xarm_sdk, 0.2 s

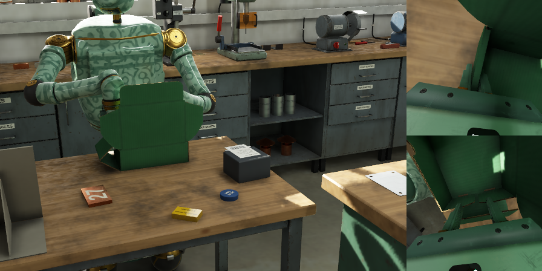R 522 -113 84, 0 2 -100, 100 -3 0, 53. L 550 126 27, 42 5 -90, -2 -100 -6, 12. Base. Camera 2154 -380 644, -89 33 -32, 35 94 -2
right.set_servo_cartesian([521.7, -113.3, 84.0, -179.9, -1.0, 88.1])
right.set_gripper_position(411)
left.set_servo_cartesian([550.4, 126.1, 27.1, -176.2, -25.0, -2.6])
left.set_gripper_position(96)
base.move(0.0, 0.0, 0.0)

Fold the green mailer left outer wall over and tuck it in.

right.set_servo_cartesian([523.0, -113.2, 82.4, -180.1, -0.8, 88.1])
right.set_gripper_position(421)
left.set_servo_cartesian([552.9, 126.9, 25.4, -176.2, -25.7, -2.6])
left.set_gripper_position(71)
base.move(0.1, 0.0, 0.0)
